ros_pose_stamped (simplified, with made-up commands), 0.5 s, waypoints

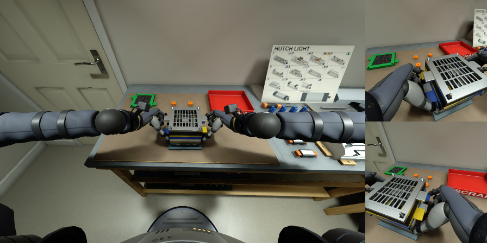R 447 -88 77, 2 61 -79, 100 -2 1, 66, tips 15 -7 124, 15 103 124, 6 44 74, -9 40 66, -21 39 59. L 452 60 78, -2 -62 -79, -100 3 0, 64, tips 16 8 124, 17 -99 126, 6 -43 74, -10 -40 66, -21 -39 59. Base. Head 0 48. Camera 129 0 470, 67 0 -74, 0 -100 0
right_pose: {position: {x: 0.4468, y: -0.0884, z: 0.0767}, orientation: {x: -0.673, y: -0.664, z: -0.234, w: 0.226}}
right_gripper: {position: 0.0656}
right_thumb: {thumb_x: 0.0152, thumb_y: -0.0071, thumb_z: 0.1245}
right_index: {index_x: 0.0149, index_y: 0.1034, index_z: 0.1244}
right_middle: {middle_x: 0.0065, middle_y: 0.0436, middle_z: 0.0745}
right_ring: {ring_x: -0.0095, ring_y: 0.0403, ring_z: 0.0658}
right_little: {little_x: -0.0210, little_y: 0.0393, little_z: 0.0593}
left_pose: {position: {x: 0.4518, y: 0.0597, z: 0.0776}, orientation: {x: 0.657, y: -0.679, z: 0.228, w: 0.235}}
left_gripper: {position: 0.0641}
left_thumb: {thumb_x: 0.0158, thumb_y: 0.0082, thumb_z: 0.1242}
left_index: {index_x: 0.0166, index_y: -0.0985, index_z: 0.1261}
left_middle: {middle_x: 0.0062, middle_y: -0.0431, middle_z: 0.0742}
left_ring: {ring_x: -0.0099, ring_y: -0.0399, ring_z: 0.0661}
left_little: {little_x: -0.0214, little_y: -0.0390, little_z: 0.0592}
base: {forward: 0.0000, left: 0.0000, turn_left: 0.000}
head: {pan: -0.002, tilt: 0.837}

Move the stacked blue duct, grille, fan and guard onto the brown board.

right_pose: {position: {x: 0.4470, y: -0.0970, z: 0.0791}, orientation: {x: -0.673, y: -0.664, z: -0.234, w: 0.226}}
right_gripper: {position: 0.0643}
right_thumb: {thumb_x: 0.0152, thumb_y: -0.0070, thumb_z: 0.1243}
right_index: {index_x: 0.0150, index_y: 0.1007, index_z: 0.1250}
right_middle: {middle_x: 0.0065, middle_y: 0.0432, middle_z: 0.0739}
right_ring: {ring_x: -0.0095, ring_y: 0.0404, ring_z: 0.0658}
right_little: {little_x: -0.0213, little_y: 0.0394, little_z: 0.0593}
left_pose: {position: {x: 0.4518, y: 0.0683, z: 0.0787}, orientation: {x: 0.659, y: -0.677, z: 0.228, w: 0.235}}
left_gripper: {position: 0.0644}
left_thumb: {thumb_x: 0.0144, thumb_y: 0.0068, thumb_z: 0.1243}
left_index: {index_x: 0.0146, index_y: -0.1014, index_z: 0.1249}
left_middle: {middle_x: 0.0062, middle_y: -0.0431, middle_z: 0.0743}
left_ring: {ring_x: -0.0099, ring_y: -0.0397, ring_z: 0.0657}
left_little: {little_x: -0.0212, little_y: -0.0389, little_z: 0.0592}
head: {pan: -0.003, tilt: 0.837}
